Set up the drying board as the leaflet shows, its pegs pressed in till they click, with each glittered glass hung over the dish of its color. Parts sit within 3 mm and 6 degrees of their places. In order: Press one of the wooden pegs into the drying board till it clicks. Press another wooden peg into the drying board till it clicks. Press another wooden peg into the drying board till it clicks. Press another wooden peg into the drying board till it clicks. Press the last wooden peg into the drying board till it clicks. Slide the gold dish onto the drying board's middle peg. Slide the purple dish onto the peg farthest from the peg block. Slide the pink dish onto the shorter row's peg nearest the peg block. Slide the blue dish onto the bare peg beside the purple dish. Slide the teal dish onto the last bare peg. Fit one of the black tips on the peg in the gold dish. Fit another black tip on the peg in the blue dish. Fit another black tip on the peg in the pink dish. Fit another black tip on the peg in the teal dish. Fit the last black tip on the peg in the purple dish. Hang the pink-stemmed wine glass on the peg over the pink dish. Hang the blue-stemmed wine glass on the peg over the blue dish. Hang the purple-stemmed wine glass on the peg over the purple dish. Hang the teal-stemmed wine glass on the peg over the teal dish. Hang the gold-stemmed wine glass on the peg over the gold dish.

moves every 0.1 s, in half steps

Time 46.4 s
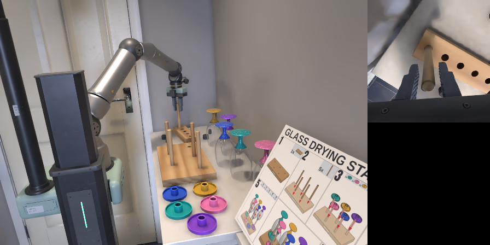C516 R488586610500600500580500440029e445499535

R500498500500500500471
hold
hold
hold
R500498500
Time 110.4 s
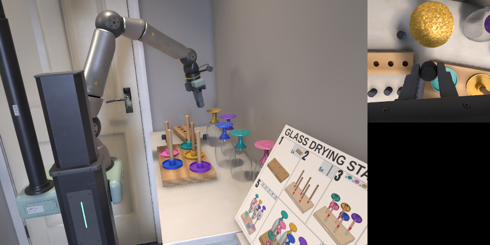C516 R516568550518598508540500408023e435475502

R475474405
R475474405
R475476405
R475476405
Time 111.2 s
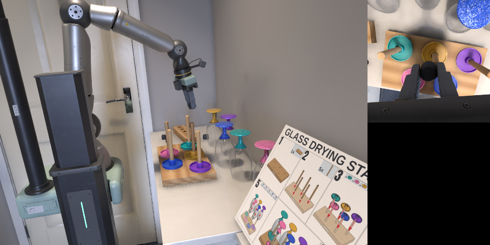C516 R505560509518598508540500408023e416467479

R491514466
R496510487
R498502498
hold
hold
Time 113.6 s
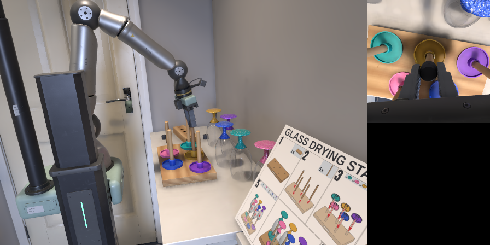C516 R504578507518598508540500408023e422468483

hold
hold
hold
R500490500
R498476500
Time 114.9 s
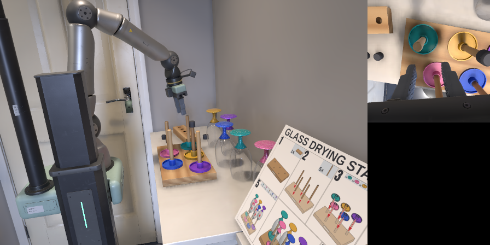C516 R493571531513599505539500408036e419468486

R458532588499500506500
R460532587499500506500
R460532587497500506500
R458532586497498506500
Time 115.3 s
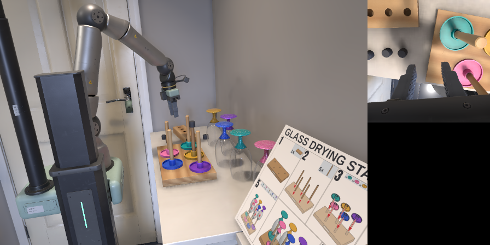C516 R484578551509600503539499408036e423470496

R458532586499498506500
R460532587499500506500
R460534587499500506500
R460538585499500506500
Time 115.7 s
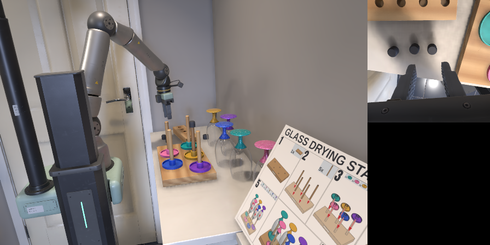C516 R474586570504600501540500408036e427475510

R463546579499500506500
R466558574499500504500
R473568556499500504500e521538558
R480574539e522538550
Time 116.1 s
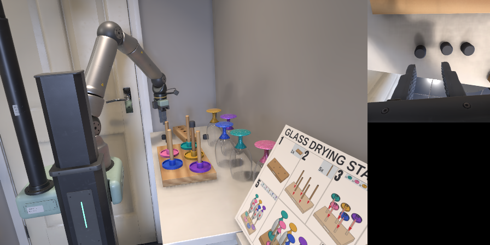C516 R467598586500600500540500408036e431484524

R493562521
R494542509
R500522502
hold
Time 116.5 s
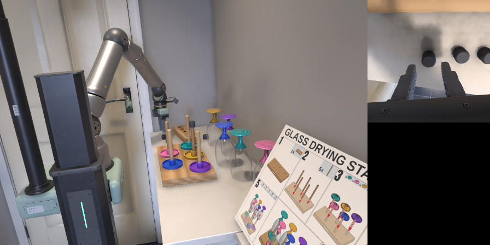C516 R465608589500600500540500408036e433489530

hold
hold
R500510500
R500522500
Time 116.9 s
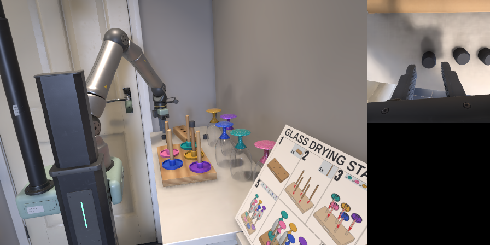C516 R466609589500600500540500408036e433489531

R500532500
R500538500
R500534500
R500524500
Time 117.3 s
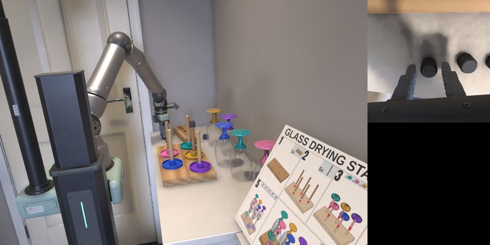C516 R466617589500600500540500408036e435492534

R500514498
hold
R500500500
R500498500500500500464
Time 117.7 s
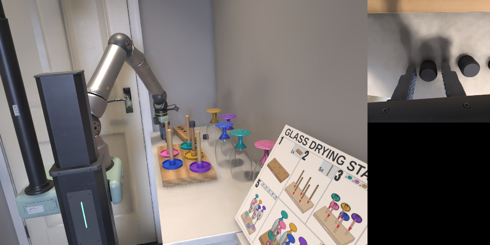C516 R466618589500600500540500408036e435493535

hold
R500500500
hold
R500498500
R500484500
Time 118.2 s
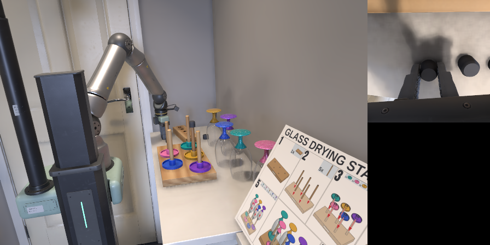C516 R466618589500600500540500408024e435493535

R500464498
R501436492
R503416482
R506408462
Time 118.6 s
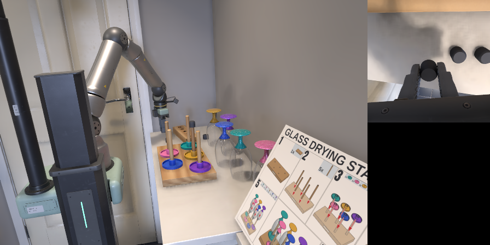C516 R466608587500600501540500408024e432486528

R509412445
R510426427
R514440415
R515450405
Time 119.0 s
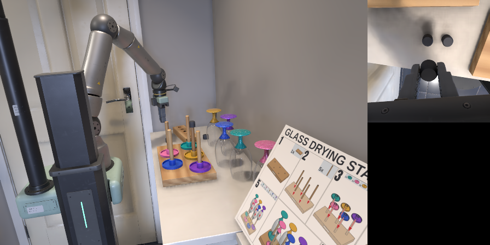C516 R468588571500600501540501408024e427476511

R516458401
R514462399
R516464399
R516464399
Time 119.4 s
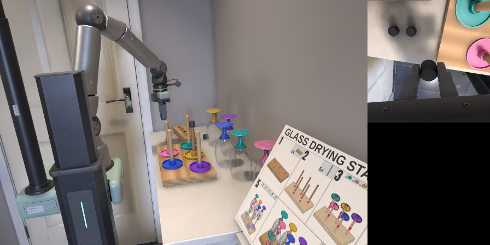C516 R472579549500600501540501408024e420469494

R516464399
R514462399
R516462399
R516462399
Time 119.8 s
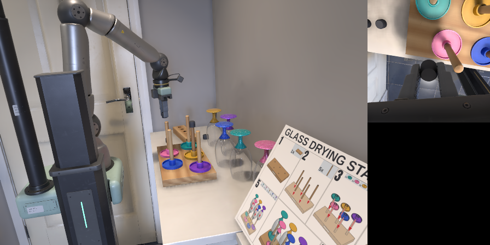C516 R475571526500600501540501408024e412467479

R516462399
R516464399
R516466399
R518470402
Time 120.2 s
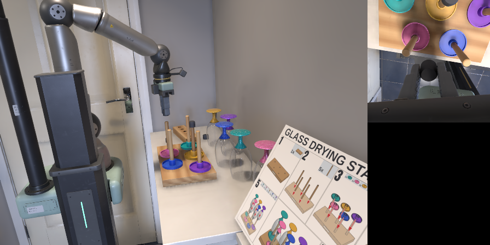C516 R478563504500600501540501408024e404467468

R516480411
R512496435e490500498
R506510461
R503510484
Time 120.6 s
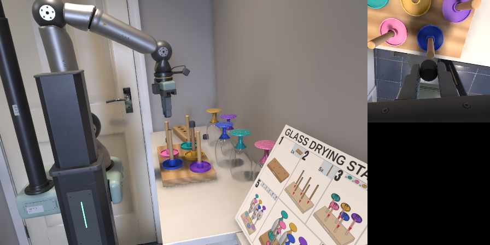C516 R481561489500600501540501408024e401467466

hold
R500500500
hold
R500502500
R502516500
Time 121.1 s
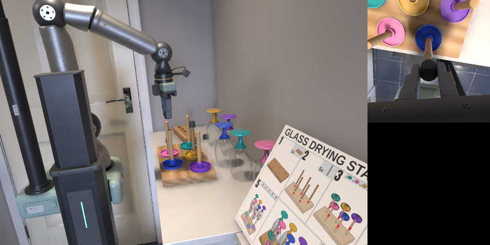C516 R481562488500600500540500408024e401467467

R502534500
R500546502
R500548502
R500536500
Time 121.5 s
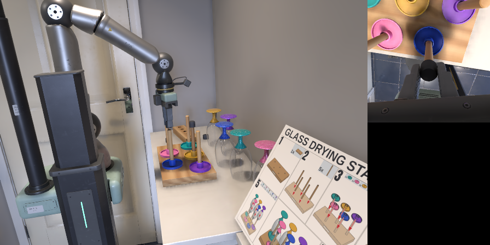C516 R481572489500600500540500408024e405467470

R500524500
R500520500
R502520500
R500518500
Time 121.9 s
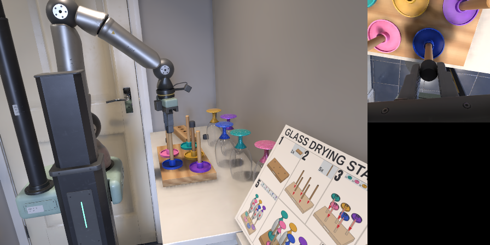C516 R481577489500600500540500408024e408466472

R500518500
R500512500
hold
hold
R500500500
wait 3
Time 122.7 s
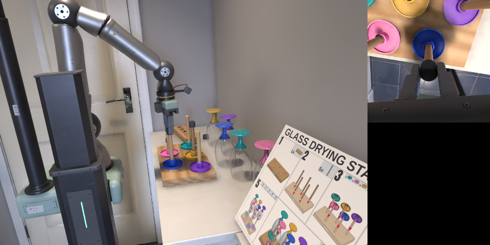C516 R481578489500600500540500408024e409467473

R500500500500500500513
hold
hold
hold
R500494500
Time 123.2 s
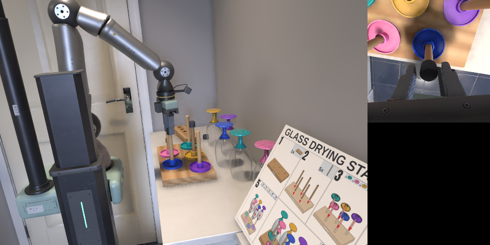C516 R481578489500600500540500408037e409466473

R500482500
R499468506500498500500
R497450520500494500500
R497448542500488500500
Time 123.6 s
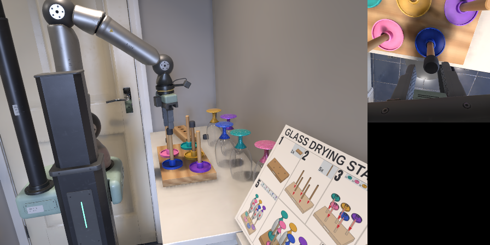C516 R481572490500600500541500409037e405467470

R495470572500480500500
R493494594500472500500
R492508602500470500500
R492518602500470500500
